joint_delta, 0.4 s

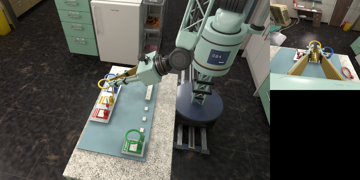R joints 24 46 113 81 -51 -25, 679 -574 175, 0 -84 -54, -100 0 0, 13. Torso joints 190. Base. Camera 1276 -342 788, -67 -15 -73, -21 98 0

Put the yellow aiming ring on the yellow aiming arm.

R501526498480496531487 B500500500
